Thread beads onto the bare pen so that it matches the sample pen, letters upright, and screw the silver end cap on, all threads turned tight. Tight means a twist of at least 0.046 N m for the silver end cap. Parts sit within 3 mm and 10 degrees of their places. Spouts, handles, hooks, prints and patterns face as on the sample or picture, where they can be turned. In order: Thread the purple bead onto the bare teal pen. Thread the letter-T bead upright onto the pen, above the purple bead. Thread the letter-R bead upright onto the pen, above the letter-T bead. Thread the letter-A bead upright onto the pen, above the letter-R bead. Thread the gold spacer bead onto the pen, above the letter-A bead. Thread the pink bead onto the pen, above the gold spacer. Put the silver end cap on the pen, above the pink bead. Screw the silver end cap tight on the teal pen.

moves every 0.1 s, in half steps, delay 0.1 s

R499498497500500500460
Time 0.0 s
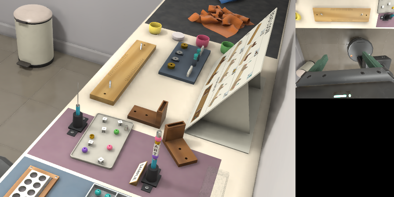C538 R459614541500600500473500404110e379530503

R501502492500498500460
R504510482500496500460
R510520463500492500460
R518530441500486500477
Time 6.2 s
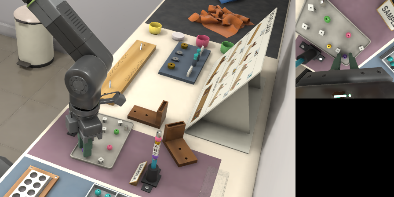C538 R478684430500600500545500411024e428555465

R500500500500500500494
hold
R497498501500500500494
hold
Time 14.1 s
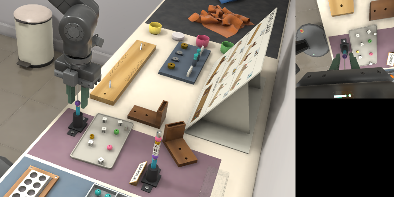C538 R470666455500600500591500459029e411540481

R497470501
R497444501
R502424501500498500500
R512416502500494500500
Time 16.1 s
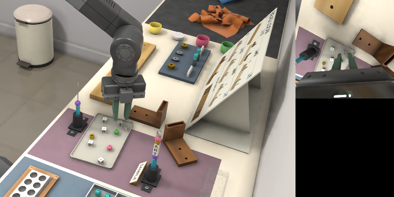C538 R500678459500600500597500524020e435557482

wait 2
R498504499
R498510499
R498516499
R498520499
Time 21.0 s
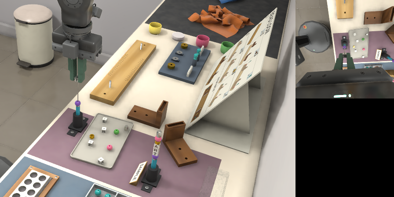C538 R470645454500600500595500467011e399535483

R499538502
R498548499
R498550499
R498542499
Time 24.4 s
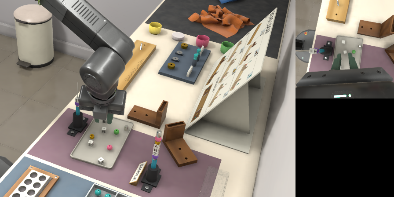C538 R489673449503592539600501492022e429556464

R499516515504500499500
hold
hold
hold
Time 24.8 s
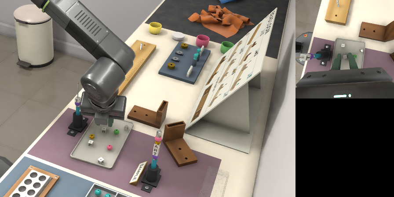C538 R489678452503591542600500493022e431558463

R497504501
R498512499
R498518499
R500518500
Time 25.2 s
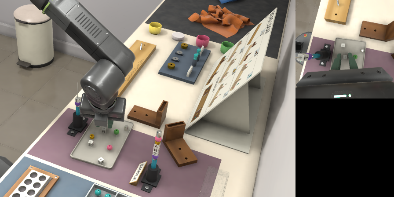C538 R489680452503591542600500493022e432559463

R499516502
R497512501
R497506501
hold
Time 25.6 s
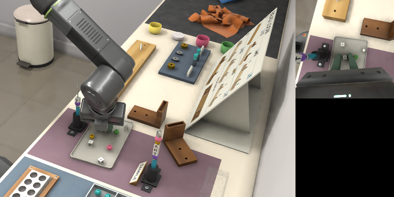C538 R489683452503591542600500493022e434561462

R499500502500498500494
hold
R498498499500500500494
R498498499
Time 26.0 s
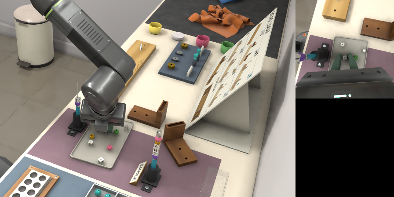C538 R489684452503591542600500494016e434562462

R497498501500500500494
hold
R499498502500500500494
hold
R498500499500500500496
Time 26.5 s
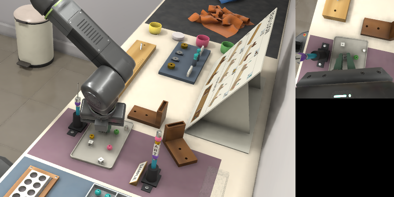C538 R489684452503591542600500494011e434561462

hold
hold
hold
R497486501
R498470499
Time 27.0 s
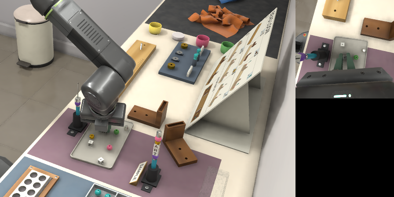C538 R489683452502591542600500494011e434562462

R496446492500502500500
R495426484501506498500
R487410483501510498500
R480402489502514501500
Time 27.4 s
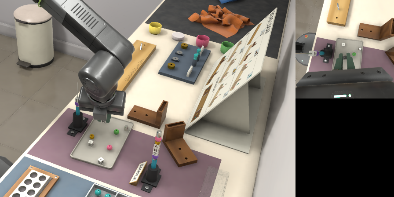C538 R488670450505591542600499490011e429556463

R473400504500516500500
R467406516500516500500
R458422524499518502500
R453442526499516502500
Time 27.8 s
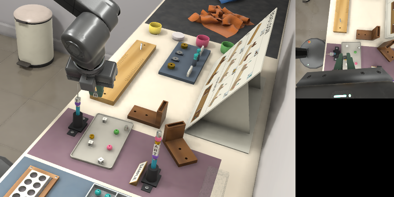C538 R483651450509590542598499480011e414544467

R454466524500514500500
R457486521500510500500
R468498514500506500500
R480502508500504500500
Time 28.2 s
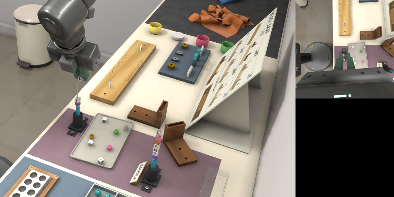C538 R472643456514591540595500469011e401536473

R490502505
hold
hold
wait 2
R497506501
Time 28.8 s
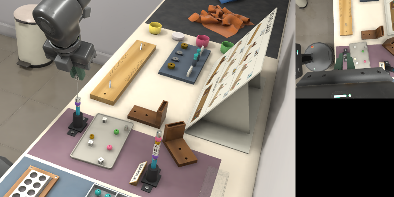C538 R471643456514591540595500467011e399535474

R497514501
R498516499
R498516499
R497526501
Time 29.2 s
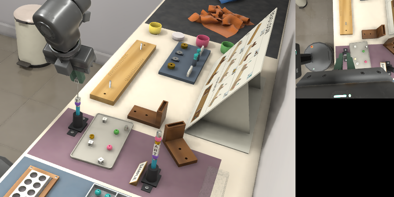C538 R471646456514591540595500467011e400536473

R499538502
R500544500
R498542499
R497528501
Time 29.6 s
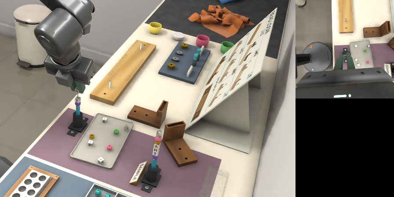C538 R471654456514591540595500467011e404538471

R497516501
R497506501
hold
hold
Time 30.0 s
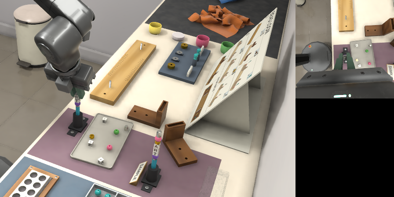C538 R471658456514591540595500467011e407540470

R499498502500500500514
hold
hold
hold
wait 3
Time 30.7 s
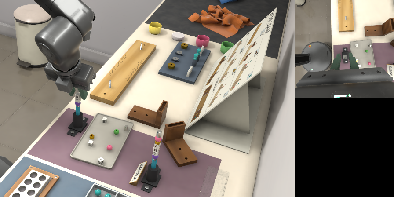C538 R471658456514591540595500467025e407540470

hold
R497486497
R494468492
R492442487
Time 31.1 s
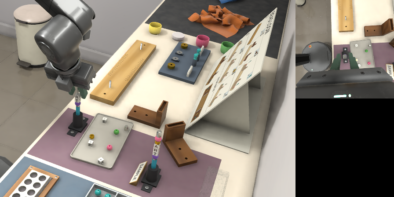C538 R471657456514591540595500467025e406539470

R493430477497502501495
R505460453490510503500
R523504434483520507500
R534542431480524510500
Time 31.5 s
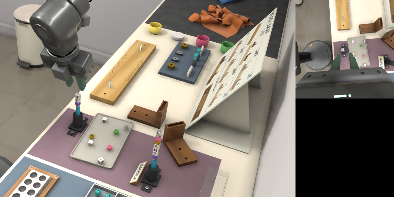C538 R471647448514593535593500462025e401537471

R540566438477526511500
R544578441476528513500
R542580445476528513500
R537576449478526514500
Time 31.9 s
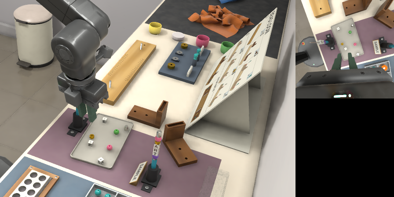C538 R481661433510598516583501444020e413544466

R533568454481522512500
R526554462486518510500
R520542473489514509500
R512528483492510506500
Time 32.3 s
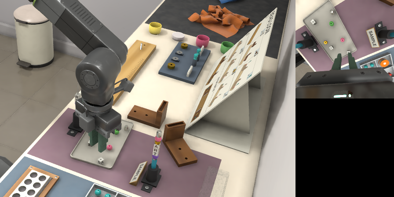C538 R488675424502600503573501432020e427555462

R508516490495506502500
hold
hold
R497500501
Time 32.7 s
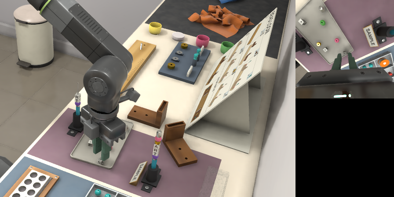C538 R489678422500600500570500429020e431559462

hold
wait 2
R499502502
R500508500500502500500
R498516499
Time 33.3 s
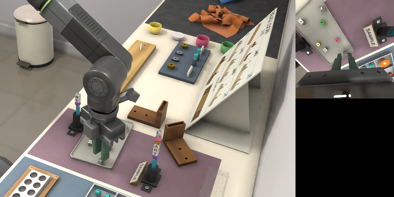C538 R489679422500600500570500429020e431559461

R497520501
R497516501
R499510502
R497506501
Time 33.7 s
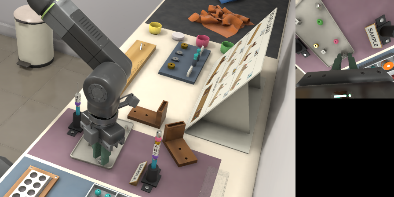C538 R489683422500600500570500428020e433561461

hold
R498500499
R500500500500500500494
hold
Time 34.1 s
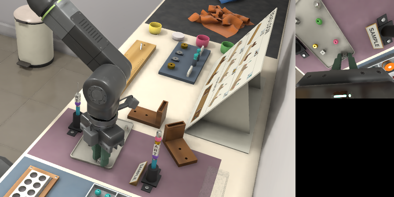C538 R489684422500600500570500428020e434561461

R499498502500500500494
hold
hold
R497498501500500500495
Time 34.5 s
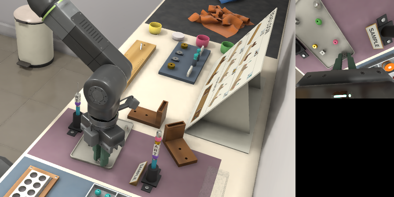C538 R489684422500600500570500428015e434562461

hold
R498498499500500500495
hold
R499498502500500500496
hold
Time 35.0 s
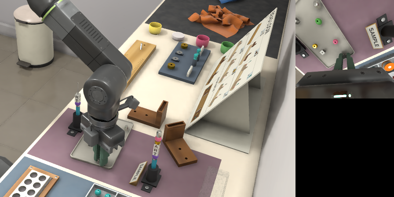C538 R489684421500600500570500428011e434562460

hold
hold
hold
R497486501
R497472501500502500500
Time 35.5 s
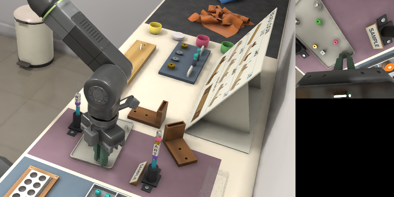C538 R489683422500600500570500428011e434562461

R493454508500510500500
R489444520500518500500
R484442528500526500500
R481444531500532500500
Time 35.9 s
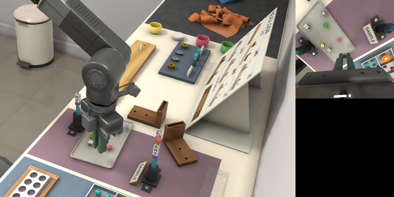C538 R488673424500600500562500422011e429556463

R480446533500536500500
R482446534500536500500
R480446533500534500500
R480444533500536500500
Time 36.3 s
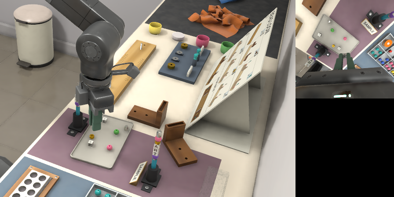C538 R484661432500600500539500408011e421548469

R480444533500536500500
R480446533500534500500
R479450535502534501500
R479456537502536501500
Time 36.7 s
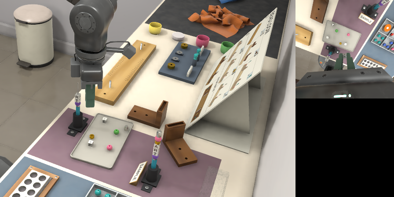C538 R479649439500600500513500401011e411541475

R476462538500536500500
R476470540500534500500
R476480540500532500500
R476490538500528500500
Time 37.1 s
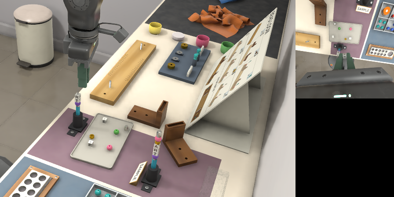C538 R475642448500600500485500401011e402536479

R480496533500524500500
R485500526502518501500
R490502518502512501500
R492502510500506500500
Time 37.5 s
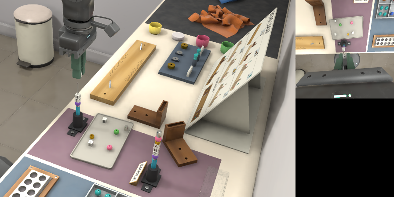C538 R471641454500600500469500405011e398534483

hold
hold
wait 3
R497508501
R497516503
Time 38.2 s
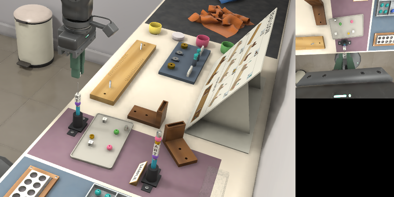C538 R470642455500600500468500405011e397534483

R497520503
R497520501500502500500
R497522501
R497524501
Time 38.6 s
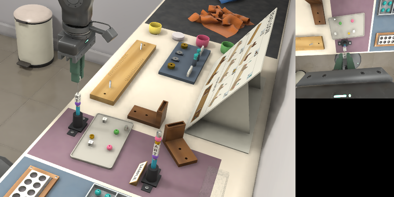C538 R470646455500600500467500406011e399535483

R498532499
R498538499
R498530499
R498516499
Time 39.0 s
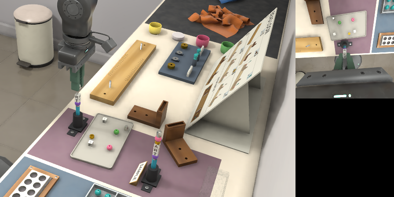C538 R470653455500600500467500406011e403536482

R498506499
hold
hold
R497500501500500500514
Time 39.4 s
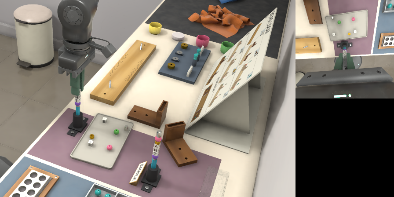C538 R470655455500600500467500406011e405537482

hold
hold
hold
hold
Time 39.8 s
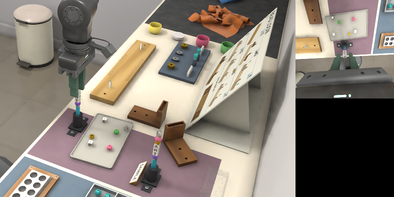C538 R470656455500600500467500406025e405537482

hold
hold
R498484499
R500468500
R508448496500498500500
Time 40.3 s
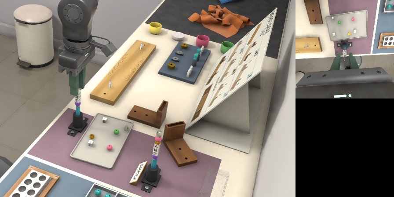C538 R470653455500600500467500406025e404537482

R521442488500496500493
R543482473500490500500
R560534461500484500500
R548574464500482500500
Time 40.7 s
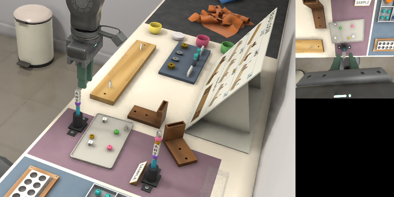C538 R477647451500600500472500404018e404537481

R524594472501484498500
R506596481499484497500
R498588487498486499500
R494572492500488500500
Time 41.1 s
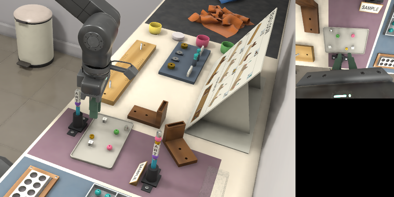C538 R483665446500600500484500401018e419546476

R492556493501490498500
R491536495499494497500
R494520498
R496508501500498500500
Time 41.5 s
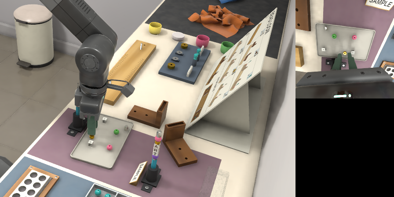C538 R482679444500600500491500400018e426551474

hold
hold
R498504499
R498510499
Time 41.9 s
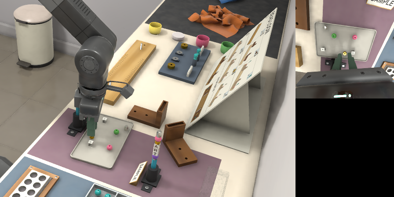C538 R481679444500600500492500400018e427552473

R497516501
R497518501
R500516500
R500510500
